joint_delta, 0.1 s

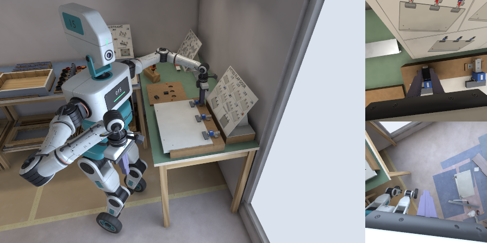R joints 96 68 -67 112 103 -115 47, 379 -340 279, 0 0 -100, 0 -100 0, 0. L joints 78 77 -86 80 -91 82 35, 434 546 66, 0 0 -100, 55 -84 0, 24. Torso joints 379. Base. Camera 797 -808 1028, -27 72 -64, 93 36 1

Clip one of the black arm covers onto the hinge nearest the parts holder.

R500496499497499499502500 L487494496490501482496476 B500500500
